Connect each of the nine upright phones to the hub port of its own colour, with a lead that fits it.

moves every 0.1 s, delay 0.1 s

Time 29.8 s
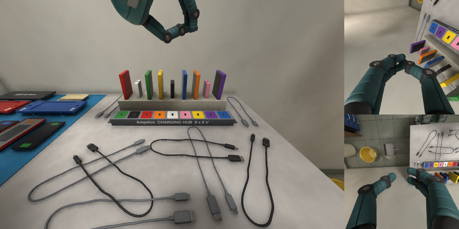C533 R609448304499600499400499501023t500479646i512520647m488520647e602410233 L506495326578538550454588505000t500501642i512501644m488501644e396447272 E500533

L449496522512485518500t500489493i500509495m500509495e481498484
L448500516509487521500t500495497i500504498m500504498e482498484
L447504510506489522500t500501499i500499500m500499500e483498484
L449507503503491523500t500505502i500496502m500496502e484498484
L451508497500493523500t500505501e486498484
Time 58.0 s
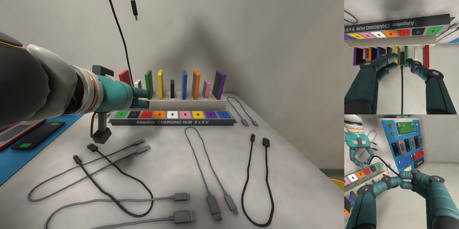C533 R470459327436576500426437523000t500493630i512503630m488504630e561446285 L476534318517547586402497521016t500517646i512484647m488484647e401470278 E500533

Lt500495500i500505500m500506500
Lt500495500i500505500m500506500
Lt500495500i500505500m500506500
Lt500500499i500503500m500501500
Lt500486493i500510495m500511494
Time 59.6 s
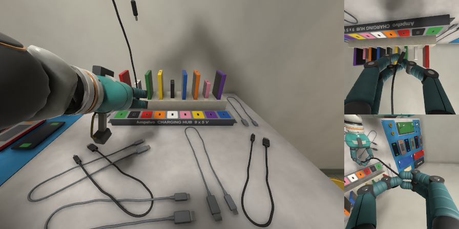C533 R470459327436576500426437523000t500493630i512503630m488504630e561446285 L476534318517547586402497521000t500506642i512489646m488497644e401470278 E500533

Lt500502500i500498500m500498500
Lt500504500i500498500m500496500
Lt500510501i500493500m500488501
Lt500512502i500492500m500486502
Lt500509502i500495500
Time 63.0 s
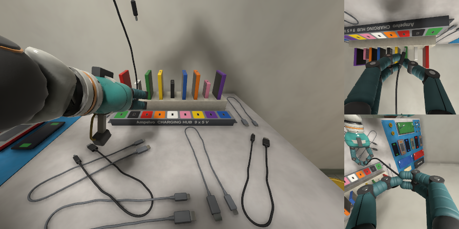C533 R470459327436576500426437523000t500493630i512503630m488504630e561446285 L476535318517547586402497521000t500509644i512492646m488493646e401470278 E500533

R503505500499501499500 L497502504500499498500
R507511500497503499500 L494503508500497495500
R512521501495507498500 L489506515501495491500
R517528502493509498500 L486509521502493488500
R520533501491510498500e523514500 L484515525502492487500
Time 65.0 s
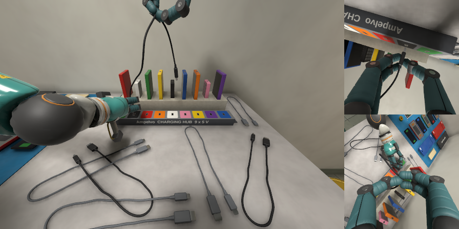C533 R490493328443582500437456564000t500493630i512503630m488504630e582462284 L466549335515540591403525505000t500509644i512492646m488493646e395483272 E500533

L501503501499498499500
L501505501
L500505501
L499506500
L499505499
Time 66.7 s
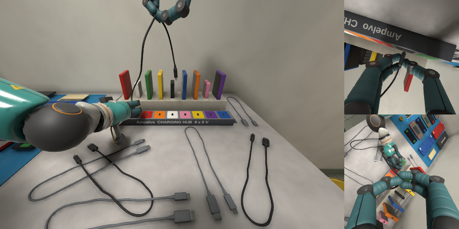C533 R490493328443582500437456564000t500493630i512503630m488504630e582462284 L466552336514539591404526504000t500508643i512492646m488492646e397486273 E500533

hold
L499506499
L500502499
R500499501 L500501500
hold
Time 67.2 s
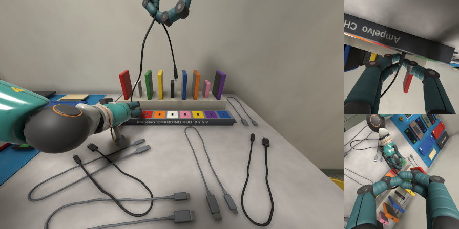C533 R490493328443582500437456564000t500493630i512503630m488504630e582462284 L466553336514540591404526503000t500508643i512492646m488493646e397487273 E500533

hold
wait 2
Lt500470479m500526485
Lt500478487i500519490m500518490
Lt500496497i500503497m500502497
Lt500509501i500492500m500491500
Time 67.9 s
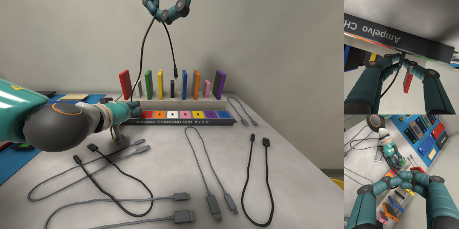C533 R490493328443582500437456564000t500493630i512503630m488504630e582462284 L466553336514540591403526503000t500508643i512492646m488493646e397486273 E500533

Lt500511502i500490501m500489501
L500501499t500511503i500490501m500489502
Lt500505502i500495501m500492502
Lt500501500i500499500m500498500
Lm500501500
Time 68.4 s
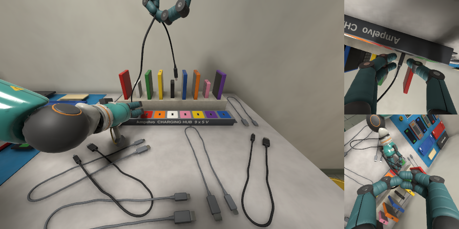C533 R490493328443582500437456564000t500493630i512503630m488504630e582462284 L466553335514540590403526503022t500520646i512481647m488480647e397486273 E500533

hold
L500500499m500502500
L499496494
L499491486
L500483476e493491497
L503475469e493488498
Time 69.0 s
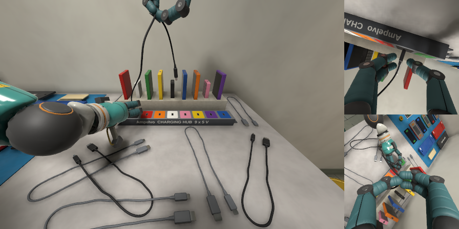C533 R490493328443582500437456564000t500493630i512503630m488504630e582462284 L465550331514540590403526503021t500519645i512482647m488482647e396486272 E500533

L510468469498499499500e498485502
L518463473495497498500
L526460480491496497500
L531459486488495495500
L533458490486494495500e526471518
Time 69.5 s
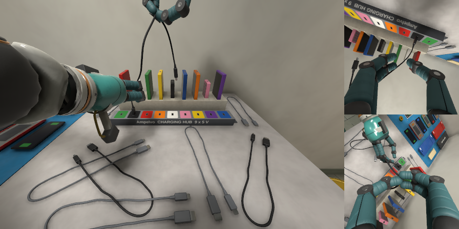C533 R490493328443582500437456564000t500493630i512503630m488504630e582462284 L474531317511548587404529496021t500519645i512482647m488482647e396477274 E500533

L533458492485494495500e529468517
L529459497485494495500e526469513
L524462501486494496500e522473509
L516470503490495497500e515479505
L509480504493497498500
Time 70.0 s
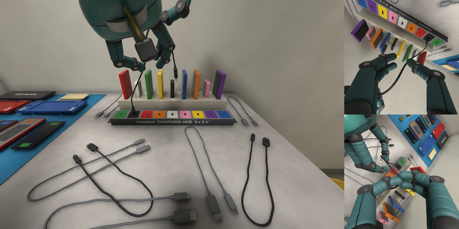C533 R490493328443582500437456564000t500493630i512503630m488504630e582462284 L488510315507568573408533478021t500519645i512482647m488482647e410462282 E500533

L503491503
hold
hold
hold
L499501500500499500500
hold
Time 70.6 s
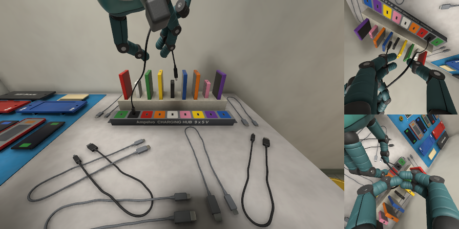C533 R490493328443582500437456564000t500493630i512503630m488504630e582462284 L490506316506571570409533475021t500519645i512482647m488482647e412458282 E500533

hold
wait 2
L504503501501500499500t500506500i500495500m500494500
L509506502501499499500
L515511505502497498500t500504500
L520514509503496497500
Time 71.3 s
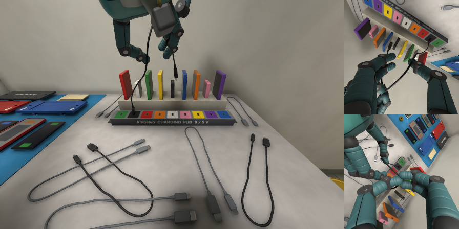C533 R490493328443582500437456564000t500493630i512503630m488504630e582462284 L491508316506570571410534474028t500524645i512478647m488478647e414459283 E500533

L520517516504496496500i500499500
L517518523505496496500
L511516526505496496500
L506512525504496496500
L503507519503497497500
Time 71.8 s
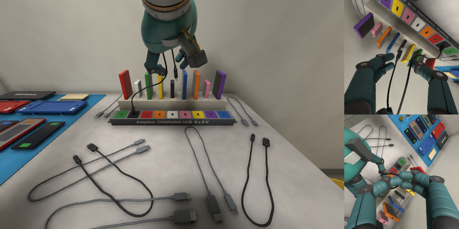C533 R490493328443582500437456564000t500493630i512503630m488504630e582462284 L500516326505565576414542470031t500525645i512477647m488476647e423468286 E500533

L501504513
L500502507501500499500
Lt500501501
L500500500
hold
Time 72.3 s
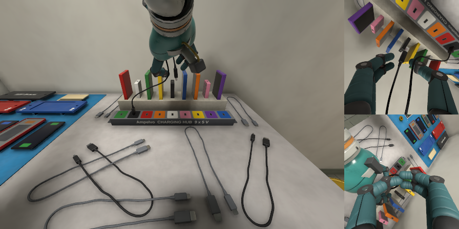C533 R490493328443582500437456564000t500493630i512503630m488504630e582462284 L501518332505562578417545469032t500525646i512476647m488476647e424470286 E500533

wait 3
L501498499t500493499i500505500m500505500
L501497498
L501498498t500494500i500505500m500505500e502495501
Lt500495500i500505500m500505500
Lt500495500i500505500m500505500
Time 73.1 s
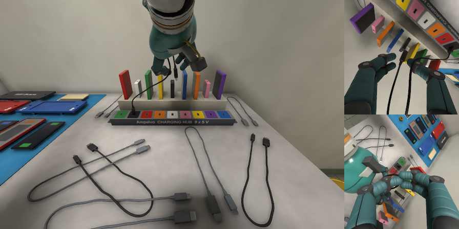C533 R490493328443582500437456564000t500493630i512503630m488504630e582462284 L501517332505562578417545469022t500520646i512481647m488481647e425469286 E500533

Lt500494500i500505500m500505500
Lt500494500i500505500m500506500
Lt500494500i500505500m500505500
Lt500494500i500505500m500506500
Lt500494500i500506500m500506500
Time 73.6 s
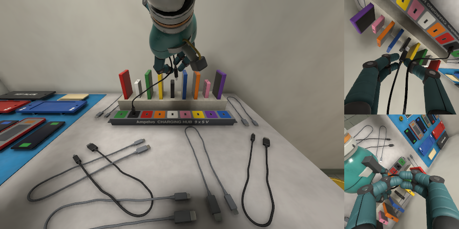C533 R490493328443582500437456564000t500493630i512503630m488504630e582461284 L501517332505562578417545469007t500512646i512488647m488488647e425469286 E500533

Lt500499499i500501499m500506499
Lm500506500
Lm500505500
Lm500505500
Lt500487494i500510496m500508495
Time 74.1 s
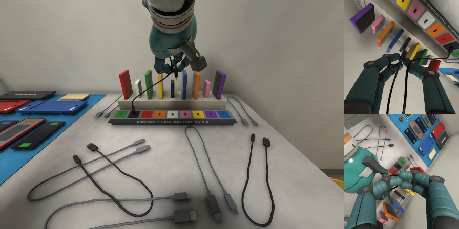C533 R490493328443582500437456564000t500493630i512503630m488504630e582462284 L501517332505562578417545469002t500511646i512489647m488496647e425469286 E500533

Lt500475486i500519491m500515490
Lt500468480i500526487m500520486
hold
Lt500472481m500517489
hold
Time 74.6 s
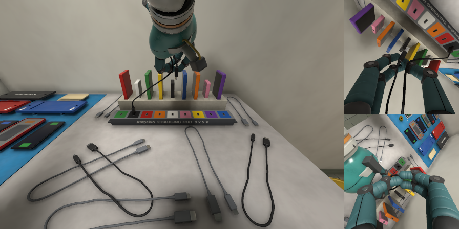C533 R490493328443582500437456564000t500493630i512503630m488504630e582462284 L501517332505562578416545469000t500506644i512489646m488502643e425469286 E500533

Rt500508495
Rt500504497i500499499m500499498
Rt500496499i500507500m500506500
Rt500491500i500512501m500511500
Rt500489501i500513502m500512501
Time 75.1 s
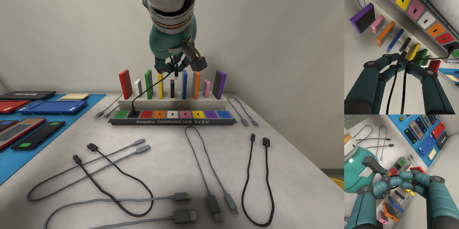C533 R490493328443582500437456564000t500493629i512504629m488505630e582462284 L501517332505562578416545469000t500506644i512489647m488502643e425469286 E500533

Ri500509501
Rt500497500i500503500m500503500
hold
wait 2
R501499500
R506494500
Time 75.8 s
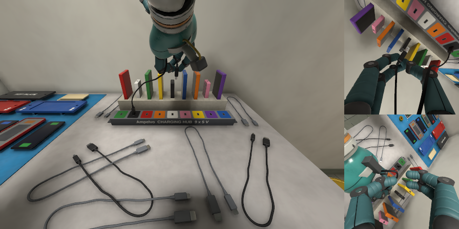C533 R490493328443582500437456564016t500483629i512516631m488516630e582462284 L502517332505562578417545469000t500505644i512488647m488502643e425469286 E500533

R514488500 L500499501500499500500
R527480498502498499500 L500498505499497500500
R539476497504495498500 L500497511498494500500
R548477495508487496500 L500494520497490500500
R553482493512480494500e528489485 L499492530496486500500
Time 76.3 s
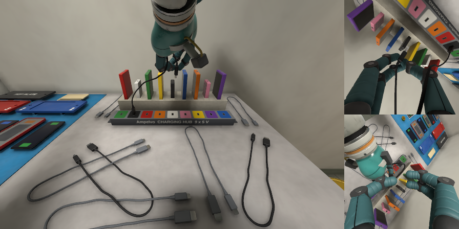C533 R501485328444583501434455561016t500483629i512516631m488516630e589458281 L501517334501563578418545465000t500505644i512488647m488502643e427469287 E500533

R555486492515474492500e529489483 L499492539495482499500
R556489490517470491500e527492483 L499494543496479499500
R556493490516468491500e526495483 L499504540496481500500
R556493490516467491500 L499511536498485501500
R556495490514467491500 L499520526499490501500
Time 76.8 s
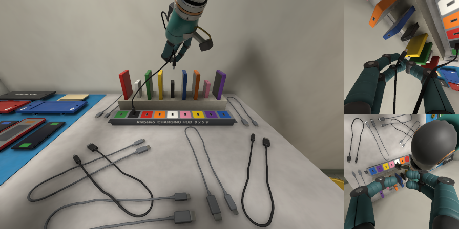C533 R531478323455590500411456510016t500483629i512516631m488516630e604454272 L500514354478569569434542437000t500505643i512488647m488502643e443468288 E500533

R556494490513467491500 L499523517500494500500
R554494490512468491500 L499521508500497500500
R549495491511470491500 L500515503
R537496493508476493500e512494486 L500507501
R525498496504484495500e508491489 L500503500
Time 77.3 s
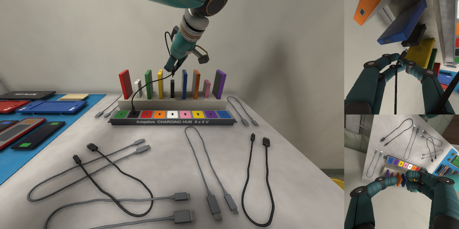C533 R560475318470595500418474449016t500483629i512516631m488516630e616453262 L500524362469570565441540429000t500505643i512488647m488502643e454474286 E500533

R512499498502492497500e504493494
hold
R500499500500500500500
hold
hold
